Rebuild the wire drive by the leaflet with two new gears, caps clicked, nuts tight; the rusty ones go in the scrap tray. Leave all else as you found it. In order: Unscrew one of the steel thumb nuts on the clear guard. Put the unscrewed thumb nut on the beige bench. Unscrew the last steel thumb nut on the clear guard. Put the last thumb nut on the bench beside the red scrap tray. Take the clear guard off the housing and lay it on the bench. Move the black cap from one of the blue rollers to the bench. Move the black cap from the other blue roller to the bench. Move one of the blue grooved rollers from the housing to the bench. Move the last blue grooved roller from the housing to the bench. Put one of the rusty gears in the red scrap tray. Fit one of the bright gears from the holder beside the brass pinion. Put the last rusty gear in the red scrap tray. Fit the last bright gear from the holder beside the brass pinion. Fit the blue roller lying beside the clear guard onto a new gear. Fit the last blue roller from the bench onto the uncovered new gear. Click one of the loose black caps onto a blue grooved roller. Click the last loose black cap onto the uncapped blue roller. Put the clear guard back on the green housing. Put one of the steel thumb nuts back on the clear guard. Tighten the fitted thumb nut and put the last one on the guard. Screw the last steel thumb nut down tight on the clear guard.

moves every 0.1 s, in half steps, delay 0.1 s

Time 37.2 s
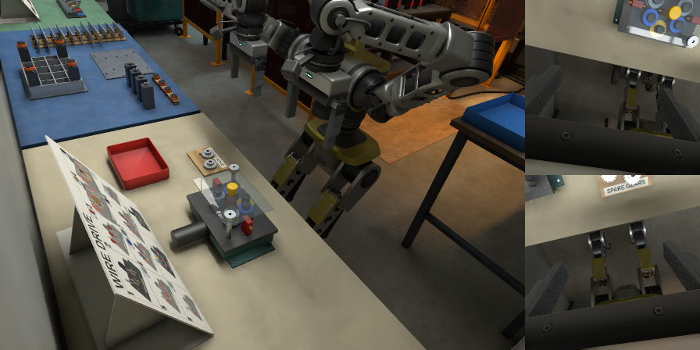C539 R498610480501600500447500585110e470568545 L531593401500600500446500584110e600556413

hold
B500500503
B500500512
B500500525
R501500498 L503500499 B500500538
B500500549
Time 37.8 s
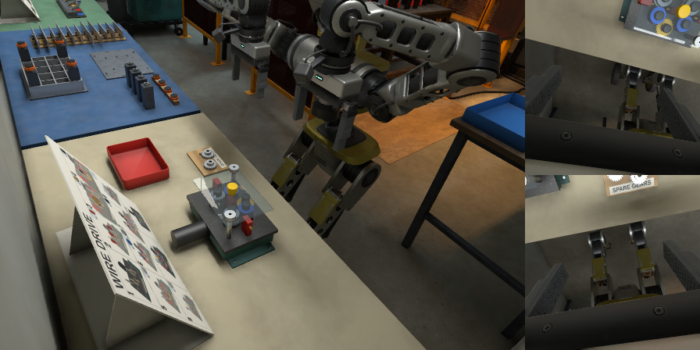C539 R500610476501600500442500582110e469568541 L537593399500600500442500582110e603556415

B500500558
L501500498 B500500566
B500500572
L503500499 B500500576
R503500499 B500500578
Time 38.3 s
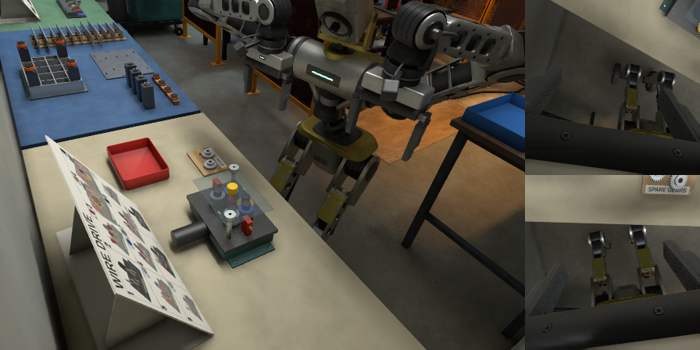C539 R513610460501600500425500566110e468568518 L567593393500600500425500566110e627556424

B500500577
B500500574
B500500570
B500500563
B500500555
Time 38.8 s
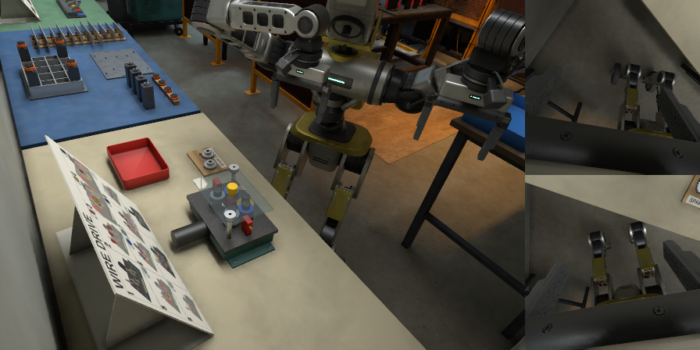C539 R533610446501600501410500543110e473568489 L602593397500600500409500542110e652556443

R497500501 L497500501 B500500545
B500500533
B500500520
L498500499 B501500509
R497500501 L497500498 B510500502
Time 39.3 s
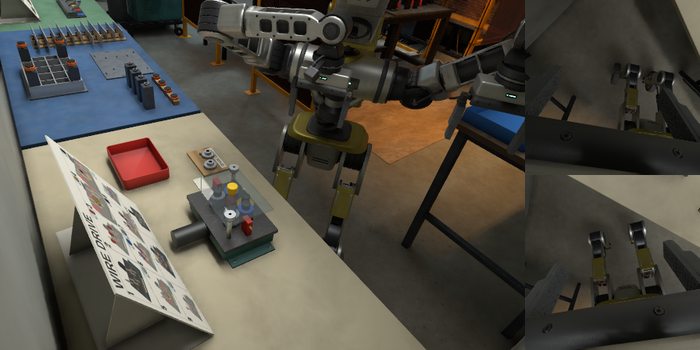C539 R542610442500600501405500531110e479568474 L618593402500600500405500530110e663556456

B525500499
B539500499
B547500500
B545500500
B535500500
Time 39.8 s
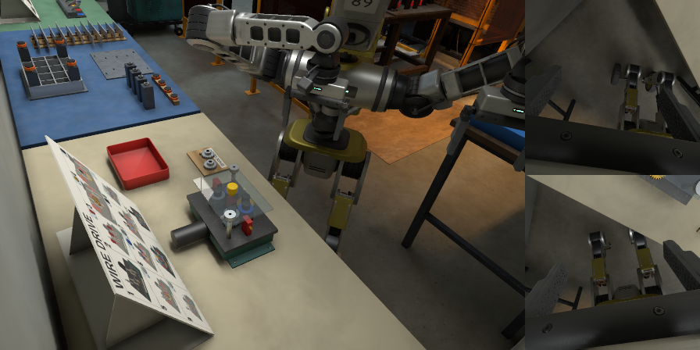C539 R537610426500600501405500531110e474568460 L613593385500600500405500530110e658556442

B518500500
B504500496
B498500485
B498500470
B499500455
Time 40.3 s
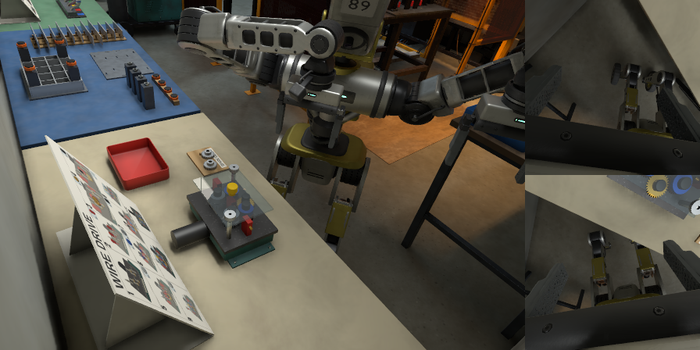C539 R533610420500600501406500533110e471568453 L607593378500600499406500533110e654556431

L497500498 B500500444
B501500435
R497500501 L497500501 B501500429
B500500426
B500500426
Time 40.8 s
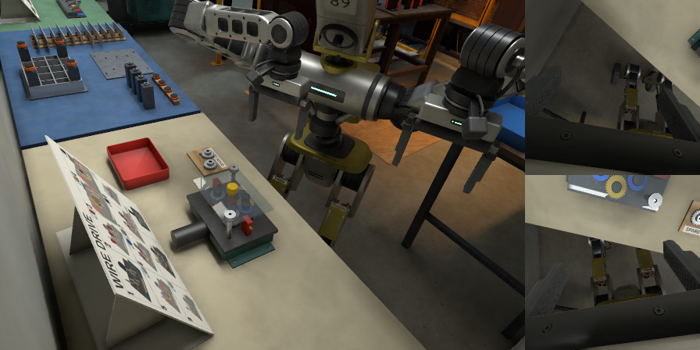C539 R515610430501600500416500554110e463568474 L578593371500600500416500554110e637555414

B500500429
B500500435
B500500443
B500500454
R503500499 B500500467
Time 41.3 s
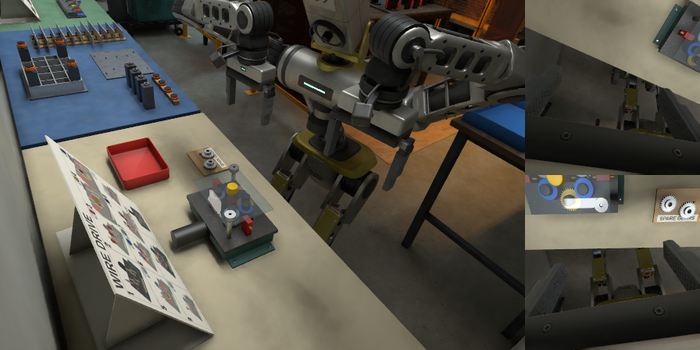C539 R500610444501600500431500573110e460568501 L547593372500600500431500573110e614555399

L503500499 B500500482
hold
R501500498 L504500498
hold
hold
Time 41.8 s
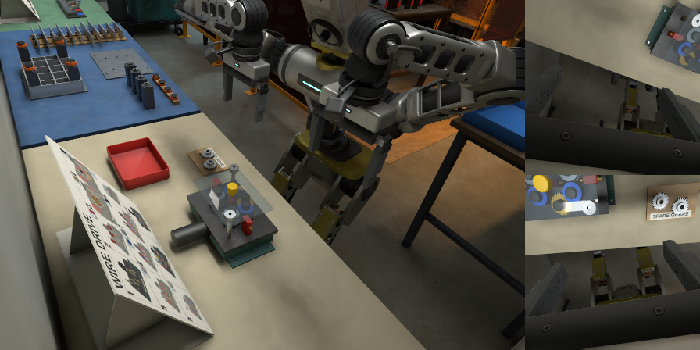C539 R498610447501600500435500576110e460568507 L541593373500600500435500576110e608555396

hold
R486494522
R471486546500500500460
R458480566500500500460
R454482573500500500460
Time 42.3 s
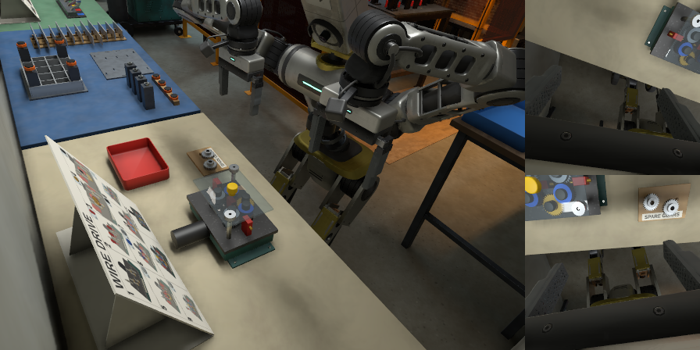C539 R494608453501600500435500576110e458569512 L541593373500600500435500576110e608556396

R452484576e479510581
R450490575e483514582
R458502566e486520570
R468512551502500501460e489522555
R480520528502500501462e493518533
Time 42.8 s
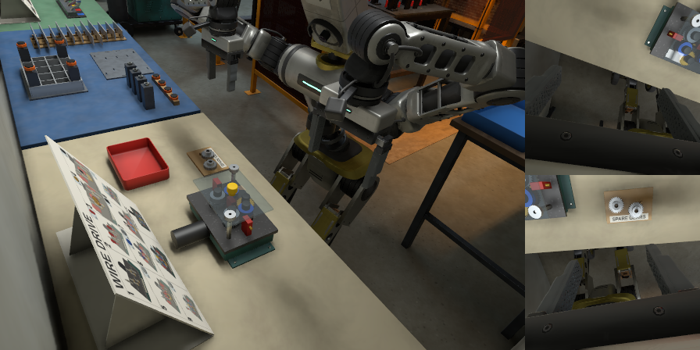C539 R482606472501600500435501576065e453573533 L541593373500600500435500576110e608556396

R492524512
R499518502
hold
hold
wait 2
L504500498
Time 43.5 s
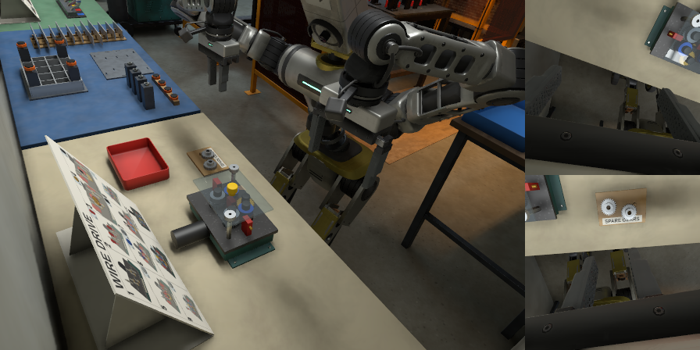C539 R480610474500600500435500576036e452576537 L541593373500600500435500576110e608556396

L509500496
L517500496501502503500
L525498494502502504500e526504504
L530498493502504504500e531504508
L535500494502504504500e535508505
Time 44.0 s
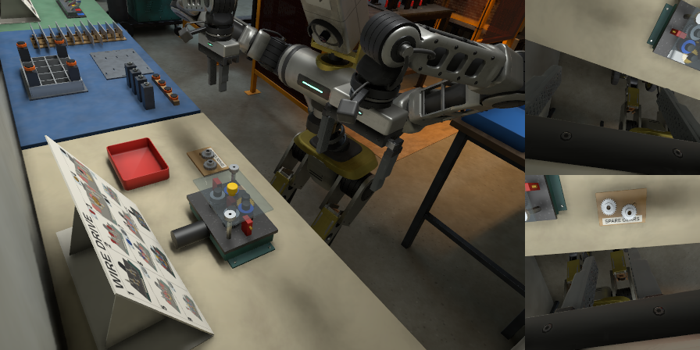C539 R480610474500600500435500576036e452576537 L546593372498600501435498576110e611557396

L540504493503506507500e542514505
L545506493505508508500e546518506
L548510495506508509500e549524505
L549514498506510509500e551528506
L547518501507514512500e552534504
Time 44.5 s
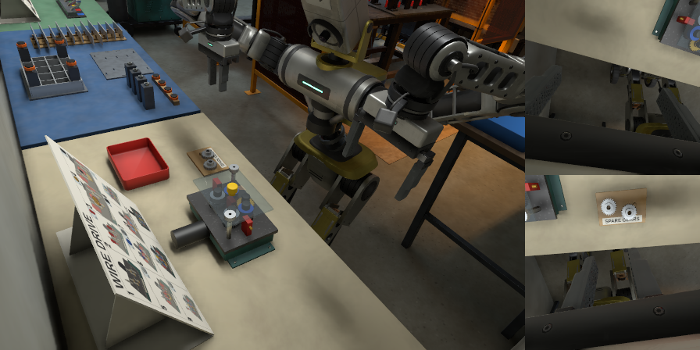C539 R480610474500600500435500576036e452576537 L557594370491599505441491580110e623561398

L543522506509518513500e550540503
L540528509509522515500e549548501
L532534513510526518500e546556499
L523540517510530521500e539564494
L510544521511538524500e533570490
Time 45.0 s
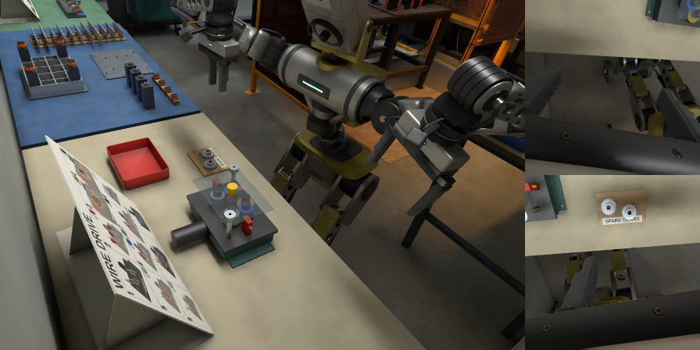C539 R480610474500600500435500576036e452576537 L567602373478596516461476589110e636573398

L497546527511546528500e521578482
L481548533509554534500e511584479
L465548540507564540500e497586475
L451542547504570545500e483584468
L438536553502574549500e468586465
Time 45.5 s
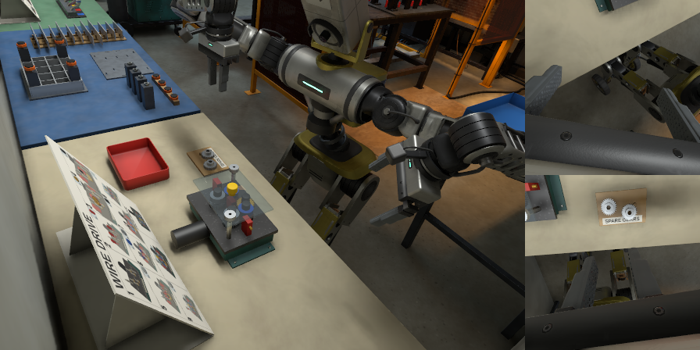C539 R480610474500600500435500576036e452576537 L563614381463584539517465592110e641595393

L428528554498576551500e449578458
L423524550494576551500e434566458
L419518548489572550500e429548462
L421516542484568547500e421530464
L422516533482564543500e419514467
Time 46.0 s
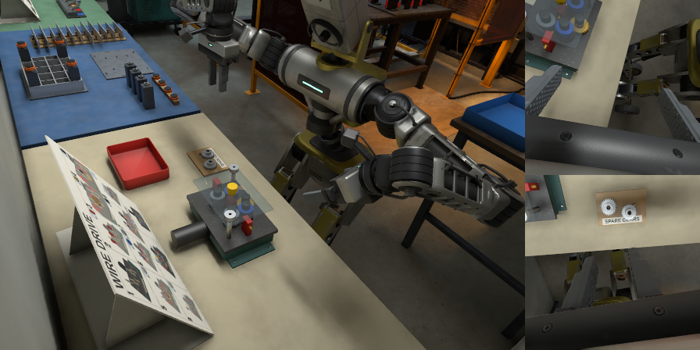C539 R480610474500600500435500576036e452576537 L543621395463569562582493557110e627614383

L422518526478558538500e418502472
L425520521476554534500e422492477
L429520519473554531500e420478480
L432520518471552527500e424472485
L437518517469550523500e428464490
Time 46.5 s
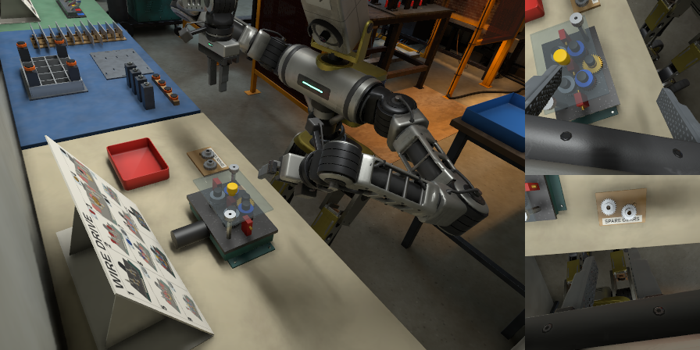C539 R480610474500600500435500576036e452576537 L523626401475573563596529503110e605614376

L445518512465550521500e433454493
L450516508465550518500e438448501
L456514503465548513500e443448504
L460510496466544512500e450444508
L465508492466542509500e455444511
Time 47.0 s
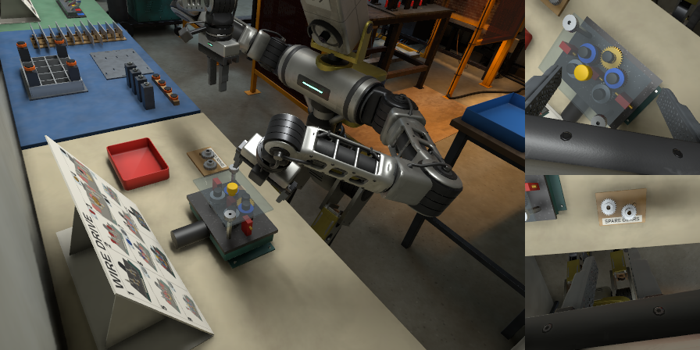C539 R480610474500600500435500576036e452576537 L509630404489588546579536451110e586602375

L471506486467538507500e460444515
L474502481468536506500e466448516
L479500477470532502500e469450518
L482498477471528501500e474454519
L486494477474524500500e479460518
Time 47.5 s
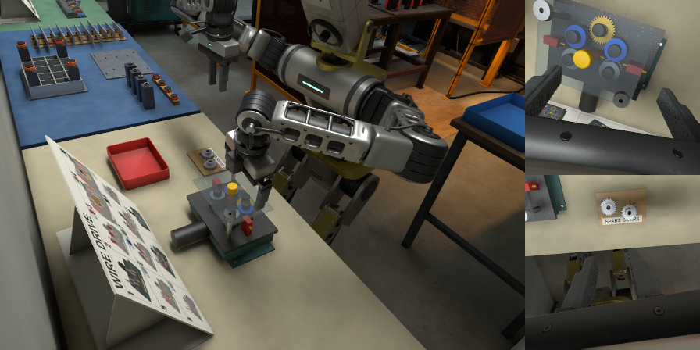C539 R480610474500600500435500576036e452576537 L502631399496598521556520419110e575587379

L491492477477522499500e485464516
L492492479479518499500e488468516
L493492481484514499500e489474514
L495492485487510499500e492478512
L498496489491506499500
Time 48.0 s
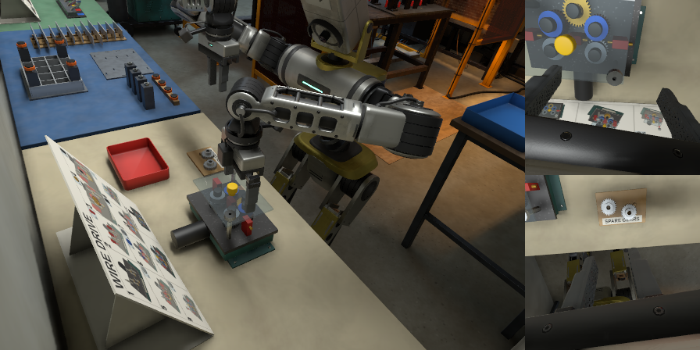C539 R480610474500600500435500576036e452576537 L499629393499600503540503409110e571578383

L499498494496504500500
L499500497
hold
hold
R500500500500508500500 L498500499500500500460
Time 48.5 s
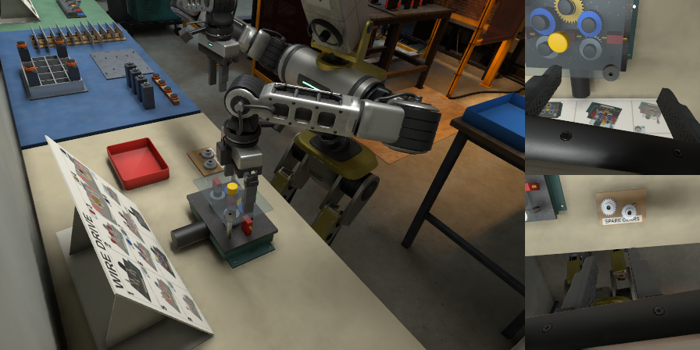C539 R480610474500600500435500576036e452576537 L499629392500600500538500408110e570576384

R500500500500544500500 L489502495500500500460
R500500500500582500500 L480504490500500500460
R500500500500602500500e511478512 L484510492500500500460
R500500500498606499500 L490516496500500500468
R500500500498606499500 L497524498
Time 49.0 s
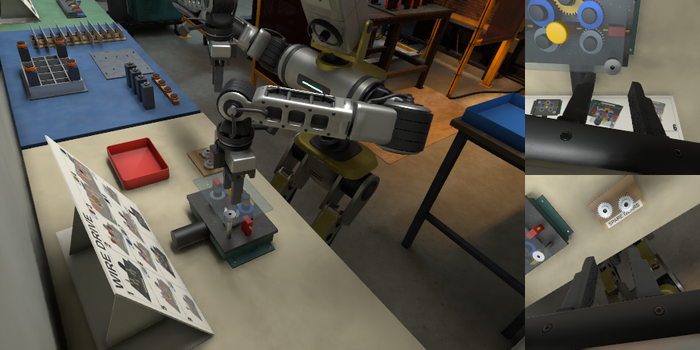C539 R480610474500600500490500599036e453573539 L496630391500600500538500408036e568577384

R500500500500606500500e514476511 L498532499
R500500500500606500500 L500536500
R502498501500606500500 L502534501
R500500500500606500500e515478510 L500534500e499508497
R500500500500606500500 L500536500
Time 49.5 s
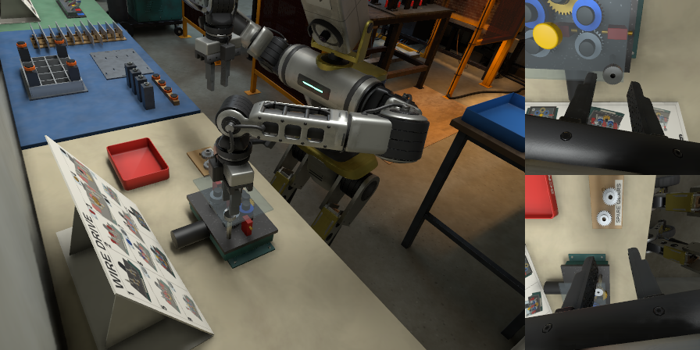C539 R480610475501600500577499564036e456568542 L496639391500600500538500407036e567581383

R500500500500606500500 L500534500
R500500500500604500500e518476509 L500532500
R500500500500604500500 L500522500
R500500500500606500500 L500510500500500500464
R500500500500606500500e522474507
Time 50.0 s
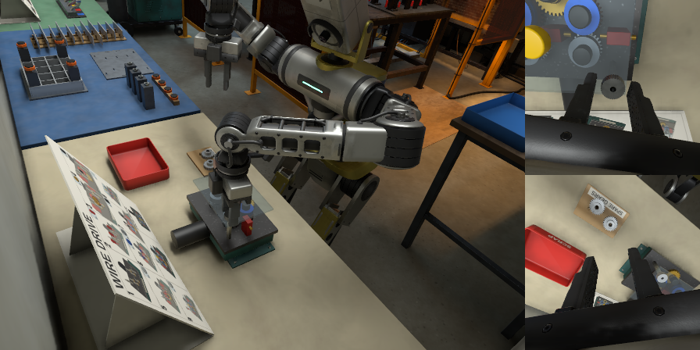C539 R480610474501600500596499472036e461561544 L496646391500600500538500407034e567584382

R500500500500606500500
R500500500500606500500
R500500500500606500500e515486502
R500500500502606501500e504496500
R500500500502606501500e501498498 L500502500500492500500
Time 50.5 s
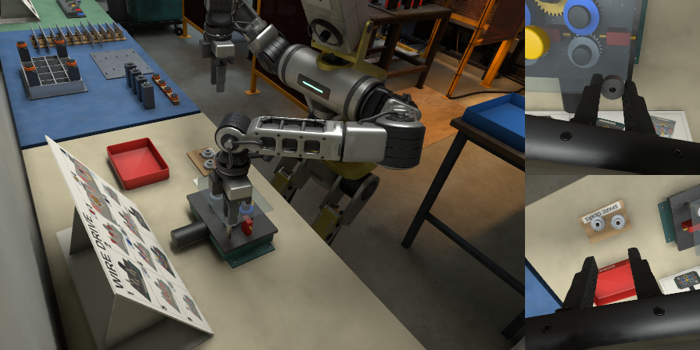C539 R480610474501600500530500405036e466556545 L496646391500600500538500407025e567584382

R498500499500606500500e498500499 L500502500500454500500
R500500500500598500500 L500502500500412500500
R499500502500562500500 L499502502500390500500e498486506
R500500500500524500500 L499502502500386500500
L499502502500386500500e497482508
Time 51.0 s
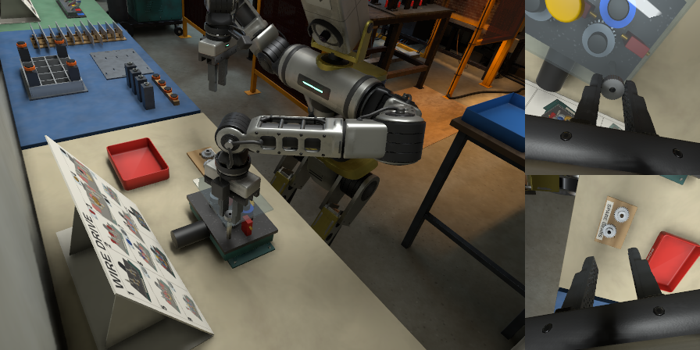C539 R480610475501600500455501410036e467554546 L496646391500600500586500449025e566582383

L499502502500388500500
L499502502500388500500e497482508
L499502502500386500500
L499502502500386500500e496482510
L499502502498386499500
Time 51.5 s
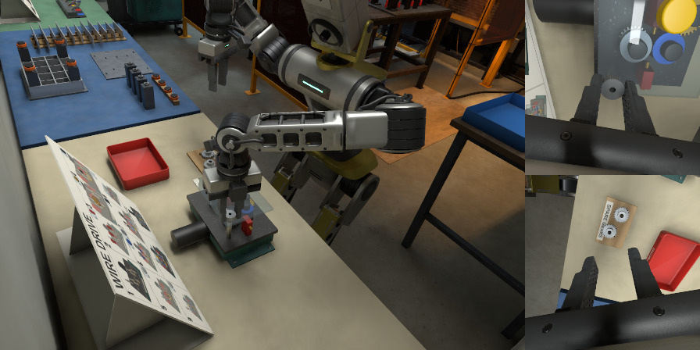C539 R480610474501600500455501411036e467554545 L496646391500600500587500549025e566578385

L499502502498386499500e495482511
L499502502500388500500
L499502502500388500500
L499502502500386500500
L499502502500386500500e502506497
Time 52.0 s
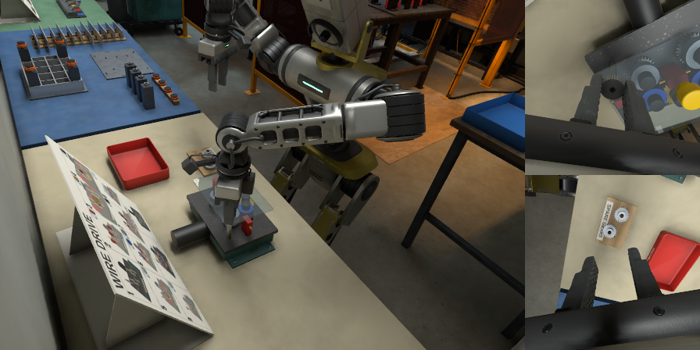C539 R480610474501600500455501411036e467554545 L496646391500600500502500600025e565574387

L500502500500386500500
L500502500500388500500e499504497
L500502500498388499500
L500502500498386499500
L500502500498386499500e498504499
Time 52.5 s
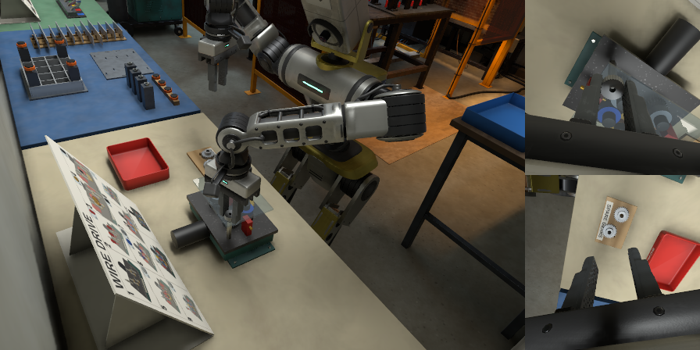C539 R480610474501600500455501411036e467554546 L496646391500600500414500552025e565573387

L500502500500386500500
L500502500500386500500e500508496
L500502500500386500500
L500502500500394500500
L500502500500434500500
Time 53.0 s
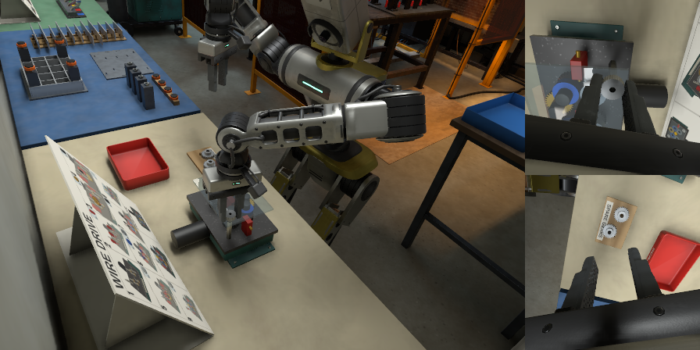C539 R480610474501600500455501411036e467554545 L496646391500600500412500452025e565574387

L500502500500476500500
hold
hold
L500502500500546500510e499504497
L500502500500594500507
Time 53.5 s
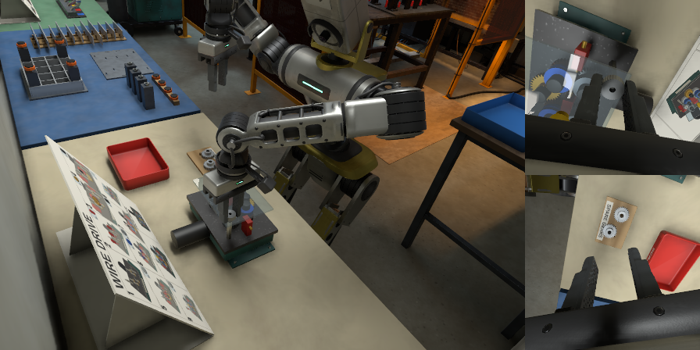C539 R480610474501600500455501411036e467554545 L496646391500600500422500438030e565573388

L500500500500614500500
L500498500500614500500e504518490
L500500500500612500500
L498500499500612500500e500516493
L500500500500614500500
